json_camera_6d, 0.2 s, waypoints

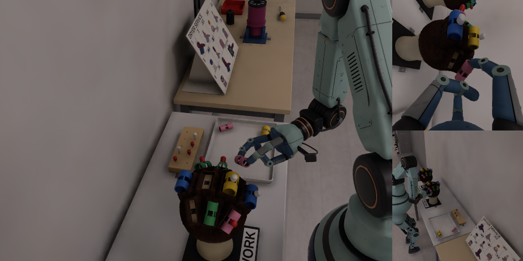R 139 84 884, -83 53 -18, -50 -85 -19, 52, tips 0 29 102, 31 18 147, -32 19 147. Base. Camera 867, -5 -75 -65
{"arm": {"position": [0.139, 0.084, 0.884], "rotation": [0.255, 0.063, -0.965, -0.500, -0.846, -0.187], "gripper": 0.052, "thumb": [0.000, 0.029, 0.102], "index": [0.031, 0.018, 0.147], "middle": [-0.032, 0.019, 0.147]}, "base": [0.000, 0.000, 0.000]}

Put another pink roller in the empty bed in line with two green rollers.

{"arm": {"position": [0.139, 0.092, 0.886], "rotation": [0.261, 0.065, -0.963, -0.518, -0.833, -0.196], "gripper": 0.036, "thumb": [0.000, 0.029, 0.102], "index": [0.026, 0.017, 0.146], "middle": [-0.026, 0.018, 0.146]}, "base": [0.000, 0.000, 0.000]}
